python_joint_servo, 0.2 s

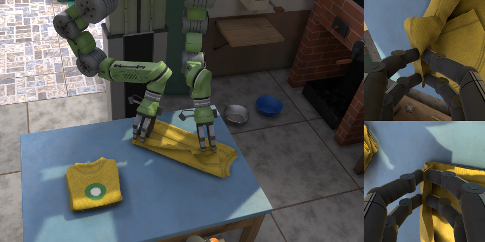R joints -43 -48 63 93 97 131 31, 368 -123 39, 40 -41 -82, -58 58 -57, 0, tips 18 -6 147, 18 10 147, -18 8 146, -18 -8 148. L joints -20 -22 43 100 22 -105 34, 522 84 75, 59 -2 -81, -77 28 -57, 0, tips 18 3 147, 18 -12 147, -18 -10 147, -18 6 147. Torso joints 647. Base. Camera 1344 -433 1096, -65 32 -68, 37 93 8
right.servo_j([-0.757, -0.829, 1.096, 1.615, 1.685, 2.282, 0.538])
right.gripper.move(0.000)
right.move_thumb(0.018, -0.006, 0.147)
right.move_index(0.018, 0.010, 0.147)
right.move_middle(-0.018, 0.008, 0.146)
right.move_ring(-0.018, -0.008, 0.148)
left.servo_j([-0.351, -0.376, 0.747, 1.743, 0.392, -1.825, 0.588])
left.gripper.move(0.000)
left.move_thumb(0.018, 0.003, 0.147)
left.move_index(0.018, -0.012, 0.147)
left.move_middle(-0.018, -0.010, 0.147)
left.move_ring(-0.018, 0.006, 0.147)
torso.move(0.647)
base.move(0.000, 0.000, 0.000)

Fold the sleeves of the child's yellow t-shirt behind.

right.servo_j([-0.806, -0.824, 1.079, 1.600, 1.634, 2.279, 0.583])
right.move_thumb(0.018, 0.028, 0.125)
right.move_index(0.018, -0.034, 0.114)
right.move_middle(-0.018, -0.036, 0.113)
right.move_ring(-0.018, 0.038, 0.112)
left.servo_j([-0.327, -0.433, 0.705, 1.803, 0.364, -1.705, 0.569])
left.move_thumb(0.019, -0.030, 0.124)
left.move_index(0.018, 0.033, 0.114)
left.move_middle(-0.018, 0.035, 0.113)
left.move_ring(-0.018, -0.037, 0.112)
